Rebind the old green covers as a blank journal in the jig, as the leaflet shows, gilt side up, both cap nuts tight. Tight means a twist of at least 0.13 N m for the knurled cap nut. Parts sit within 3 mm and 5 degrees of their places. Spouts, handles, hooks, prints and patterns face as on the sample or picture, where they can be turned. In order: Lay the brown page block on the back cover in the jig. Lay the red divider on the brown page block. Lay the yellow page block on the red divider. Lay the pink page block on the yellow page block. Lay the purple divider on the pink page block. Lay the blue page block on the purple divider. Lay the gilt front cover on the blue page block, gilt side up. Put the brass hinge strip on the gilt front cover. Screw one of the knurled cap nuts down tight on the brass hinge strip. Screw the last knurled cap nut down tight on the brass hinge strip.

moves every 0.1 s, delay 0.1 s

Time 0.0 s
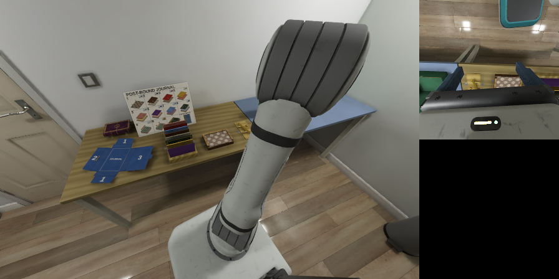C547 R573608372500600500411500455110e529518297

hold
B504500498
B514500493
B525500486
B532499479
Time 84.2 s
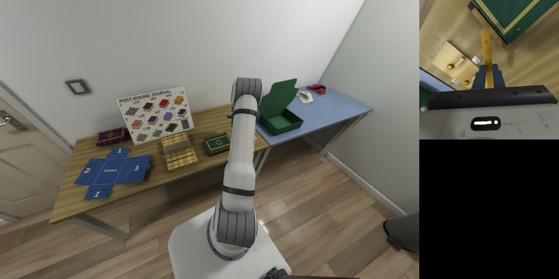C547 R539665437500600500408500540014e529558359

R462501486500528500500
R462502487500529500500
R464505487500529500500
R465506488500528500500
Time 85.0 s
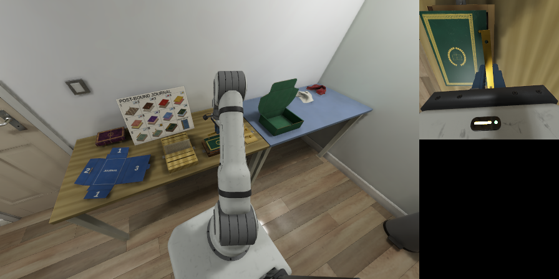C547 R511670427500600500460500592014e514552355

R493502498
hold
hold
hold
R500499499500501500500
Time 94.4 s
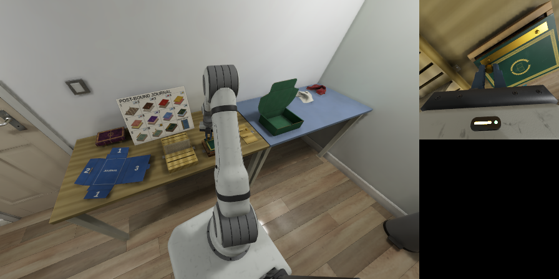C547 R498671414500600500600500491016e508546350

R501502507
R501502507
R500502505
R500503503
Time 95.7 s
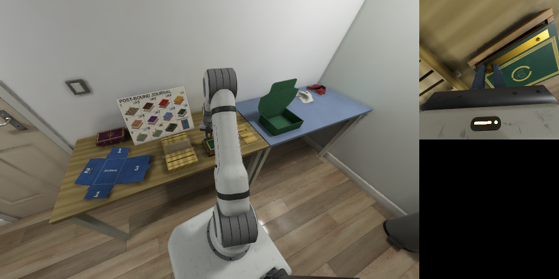C547 R498673418500600500599500485016e508549352

R500501500500554500500
R500501500500560500500
R500501500500561500500
R500501500500561500500
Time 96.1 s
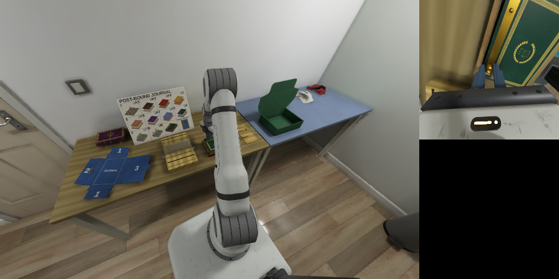C547 R498673418500600500564500423016e508549352

R500501500500562500500
R500501499500562500500
R500501499500562500500
R500501499500561500500
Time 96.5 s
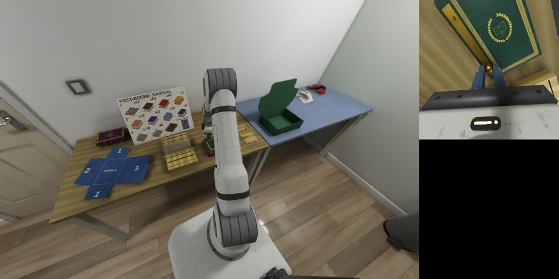C547 R498673418500600500479500402016e508549352

R500501500500561500500
R500501500500562500500
R500501500500562500500
R500501500500561500500
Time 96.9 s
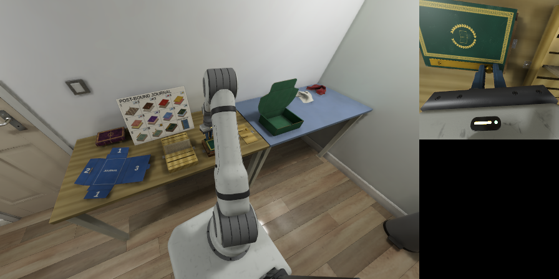C547 R498673418500600500406500466016e508549352

R500500499500561500500
R500500499500562500500
R500500500500562500500
R500500500500561500500
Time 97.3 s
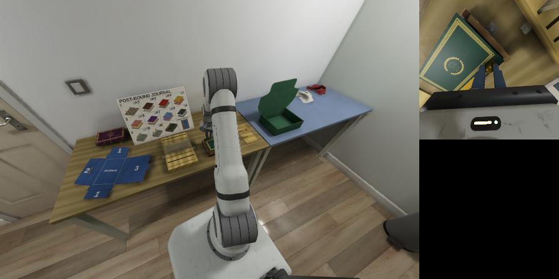C547 R498673417500600500415500552016e508549352

R500500500500560500500
R500500500500561500500
R500500500500561500500
R500500500500561500500
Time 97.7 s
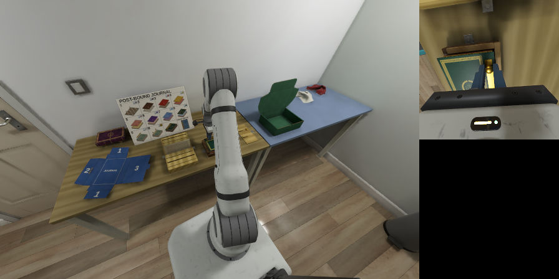C547 R498673418500600500488500599016e508549352

R500500500500561500500
R500500500500560500500
R500500500500558500500
R500500500500549500500
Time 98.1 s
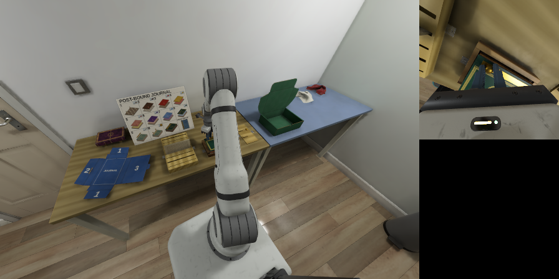C547 R498673418500600500569500572016e508549352

R500500500500535500500
R500500500500519500500
hold
R500500500500501500500
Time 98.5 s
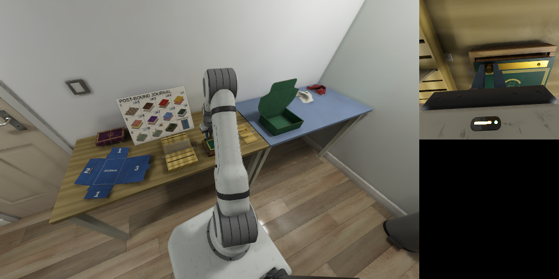C547 R498673418500600500593500536016e508549352

hold
R500500500500500500510
R500500500500500500508
hold
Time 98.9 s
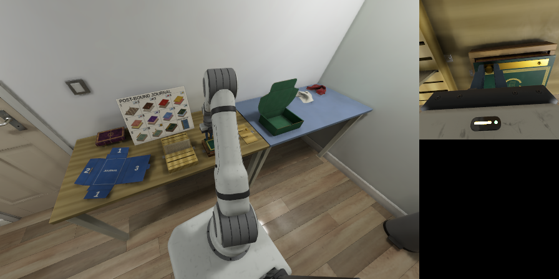C547 R498673418500600500593500536026e508549352

hold
R500499499500498500500
R500499499500488500500
R500500500500474500500
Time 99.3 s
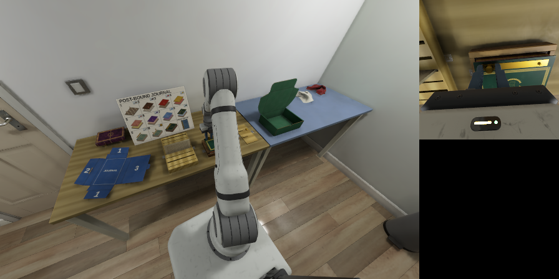C547 R498673417500600500591500542024e508549352

R500500500500458500500
R500500500500446500500
R500499500500441500500
R500499500500440500500
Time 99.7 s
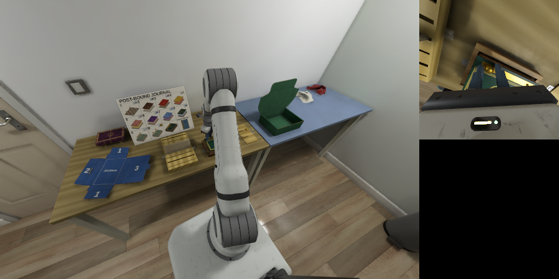C547 R498673417500600500540500592024e508549352

R500499500500439501500
R500500500500439501500
R501500500500439500500
R500500500500439500500
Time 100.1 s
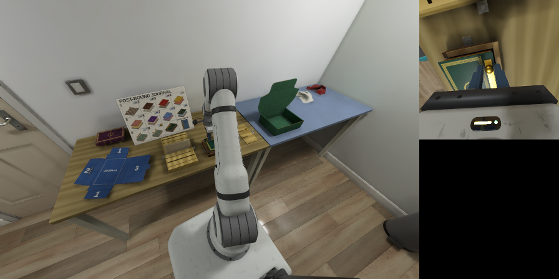C547 R498673418500600500453500588024e508549352

R500499500500439500500
R500499500500439500500
R500499500500439500500
R500500500500440500500
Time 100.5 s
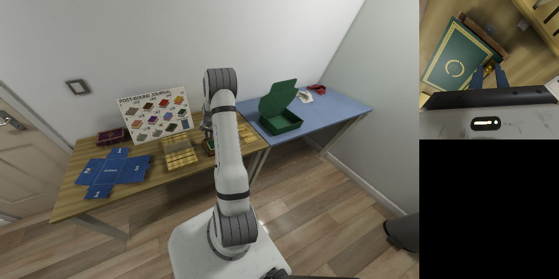C547 R498673418500600500402500518024e508549352

R500500499500440500500
R500500499500439500500
R500499500500439500500
R500499500500439500500
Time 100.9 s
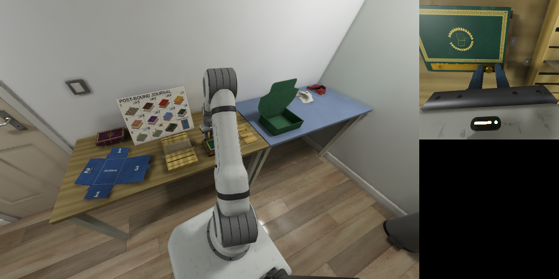C547 R498673417500600500424500435024e508549352

R500499500500439500500
R500499500500439500500
R500500500500439500500
R500500500500439500500
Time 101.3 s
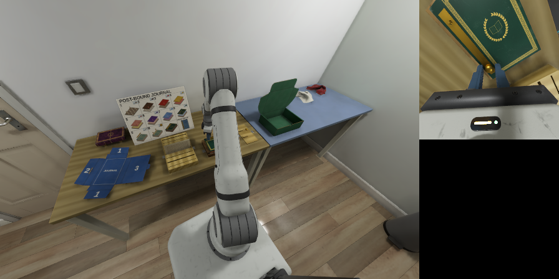C547 R498673417500600500504500400024e508549352

R500500500500440501500
R500499500500440501500
R501499500501439500500
R500499500501441500500
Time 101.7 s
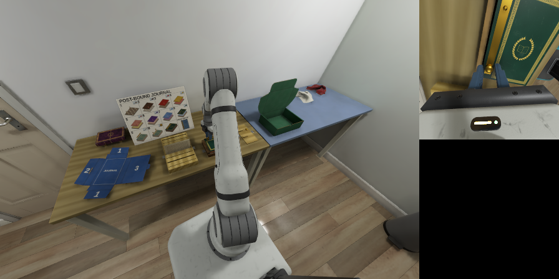C547 R498673418500600500581500441024e508549352

R500500499500452500500
R500500500500465500476
R500500500500481500500
R500499500500493500500
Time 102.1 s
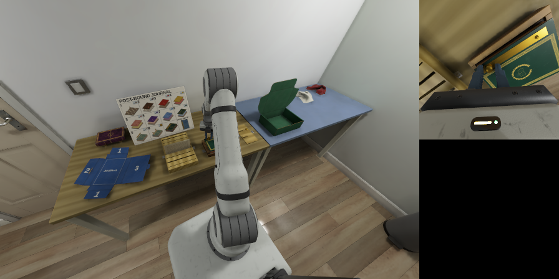C547 R498673418500600500600500490018e508549352

hold
hold
hold
R500500500500503500500
R500500500500513500500
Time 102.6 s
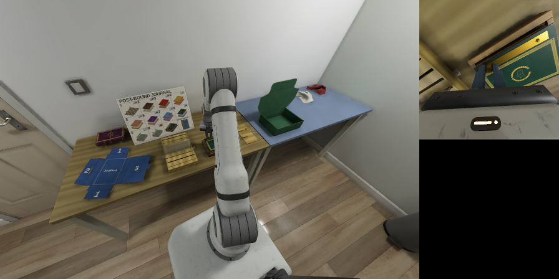C547 R498673417500600500600500491015e508549352

R500500499500526500500
R500500499500541500500
R500500500500554500500
R500500500500559500500
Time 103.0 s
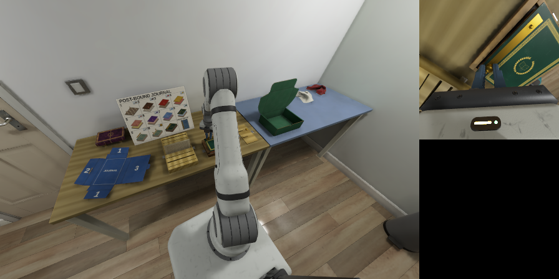C547 R498673417500600500585500447015e508549352

R500500500500561500500
R500500500500561500500
R500500500500561500500
R500500500500561500500
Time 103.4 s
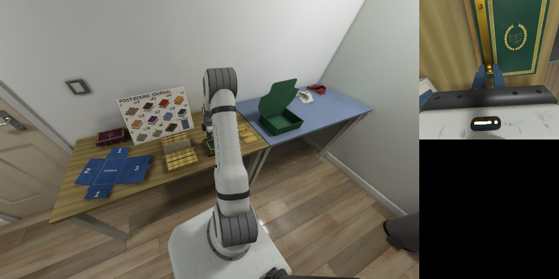C547 R498673418500600500512500401015e508549352

R500500500500561500500
R500500500500561500500
R500500500500560500500
R500500500500560500500
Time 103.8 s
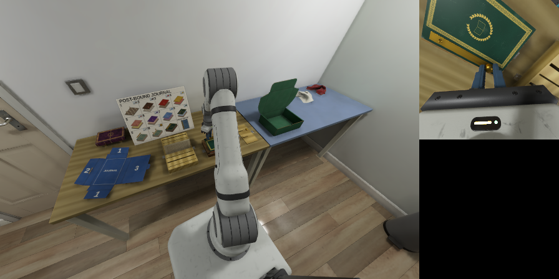C547 R498673418500600500430500429015e508549352

R500500500500561500500
R500500500500561500500
R500500500500561500500
R500500500500561500500
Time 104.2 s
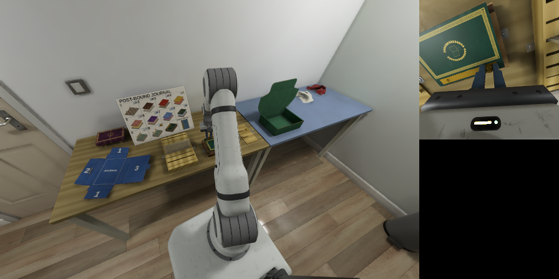C547 R498673418500600500400500510015e508549352

R500500500500561500500
R500500500500561500500
R500500500500561500500
R500500500500561500500
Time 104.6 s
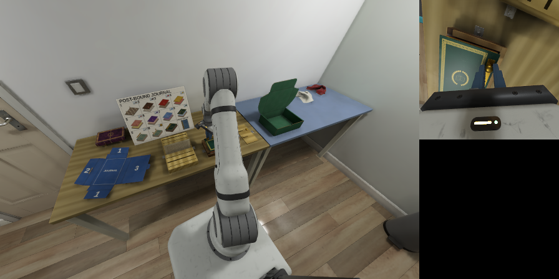C547 R498673418500600500446500584015e508549352

R500500500500561500500
R500500500500561500500
R500500500500561500500
R500500500500560500500
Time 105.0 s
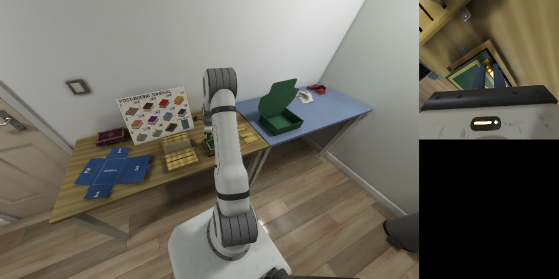C547 R498673418500600500532500595015e508549352

R500500500500558500500
R500500500500549500500
R500500500500536500500
R500500500500519500500
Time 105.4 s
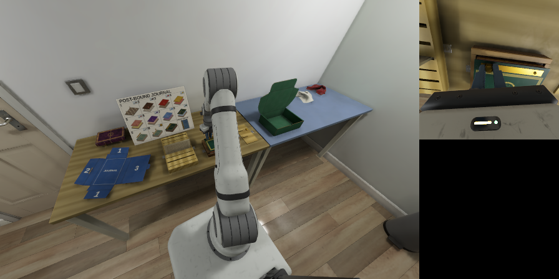C547 R498673418500600500589500545015e508549352

hold
hold
R500500500500500500510
R500500500500500500509
hold
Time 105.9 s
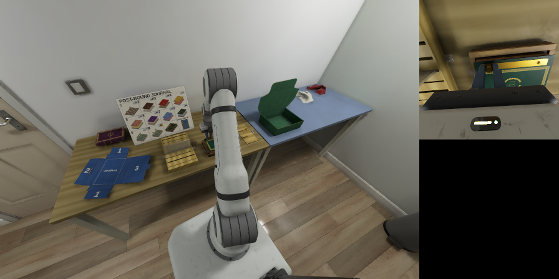C547 R498673418500600500593500536015e508549352

hold
R500499499500498500500
R500499499500488500500
R500500500500474500500
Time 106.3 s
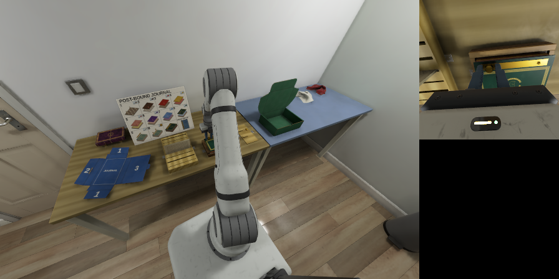C547 R498673417500600500592500539024e508549352

R500500500500458500500
R501500500500446500500
R501499500500441500500
R500500500500439500500
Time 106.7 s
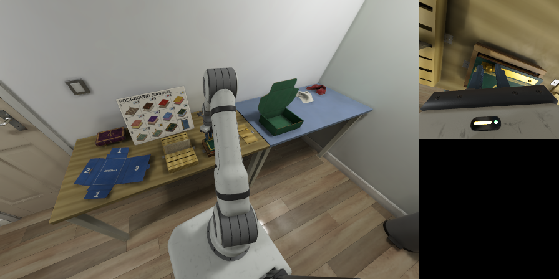C547 R498673417500600500549500587024e508549352

R500500500500439500500
R500500500500439500500
R500499500500439500500
R500500500500439500500
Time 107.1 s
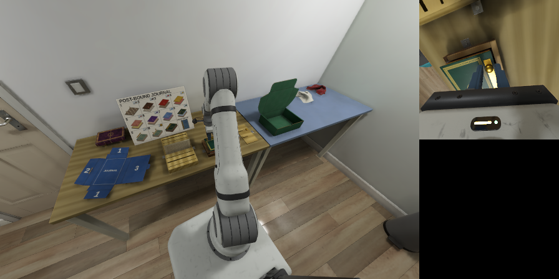C547 R498673418500600500463500593024e508549352

R500500499500440500500
R500500499500440500500
R500499500500439500500
R500500500500439500500
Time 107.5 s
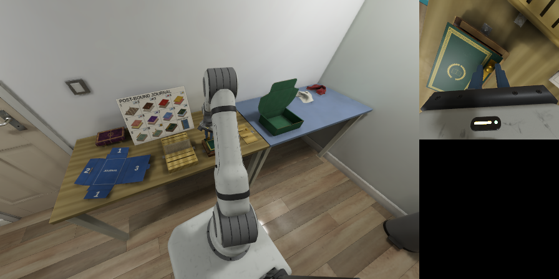C547 R498673417500600501404500529024e508549352

R500500500500439500500
R500500500500439500500
R500499500500439500500
R500500500500439500500
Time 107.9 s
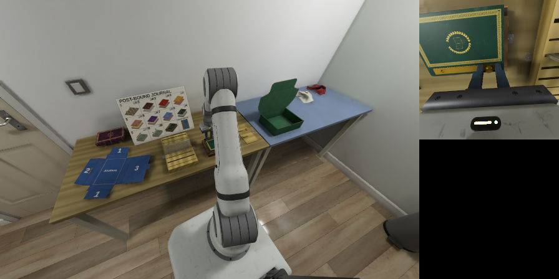C547 R498673417500600500418500443024e508549352

R500500500500440500500
R500500500500440499500
R500499500501439500500
R500500500500439500500
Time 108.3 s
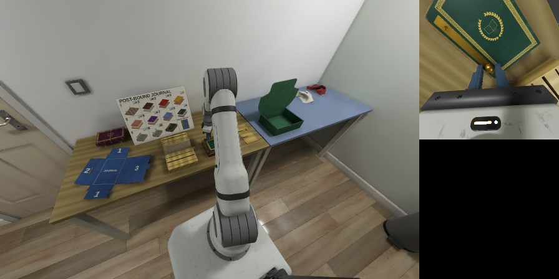C547 R498673417500600500493500400024e508549352

R501500500500439500500
R500500500500439500500
R500499499500439500500
R500499499500441500500
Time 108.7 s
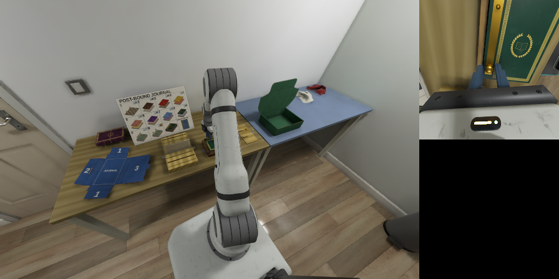C547 R498673417500600500574500432024e508549352

R500500500500452500500
R500500500500465500476
R500500500500481501500
hold
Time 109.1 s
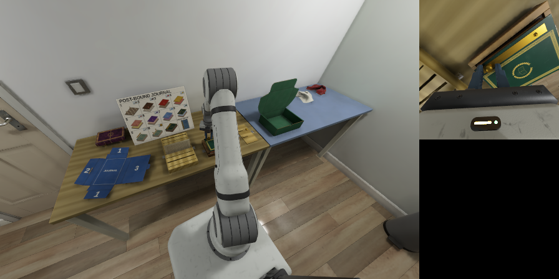C547 R498673417500600500599500489024e508549352

hold
hold
hold
R500500500500502500500
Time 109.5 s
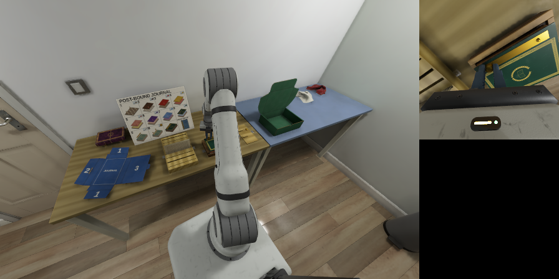C547 R498673417500600500600500491015e508549352

R500500500500512500500
R500500500500526500500
R500500500500542499500
R500500500500554499500
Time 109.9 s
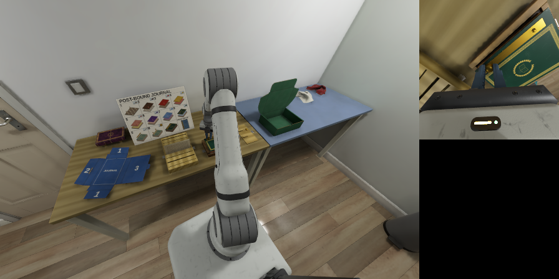C547 R498673417500600500594500465015e508549352

R500500500500559500500
R501500500500560500500
R501500500500561500500
R500500500500561500500
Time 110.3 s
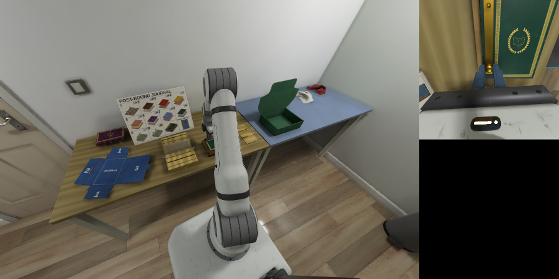C547 R498673418500600500523500403015e508549352

R500500499500561500500
R500500499500561500500
R500500500500561500500
R500500499500561500500
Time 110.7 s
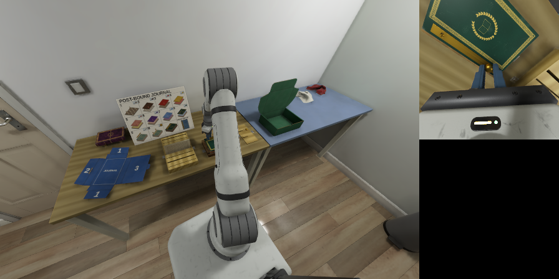C547 R498673418500600500438500421015e508549352

R500500499500561500500
R500500499499561500500
R500500499499561500500
R500500499500560500500
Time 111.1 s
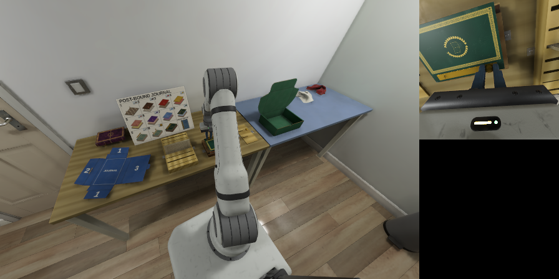C547 R498673418500600500400500499015e508549352

R500500499500561500500
R500500499500561500500
R500500499500561500500
R500500499500561500500
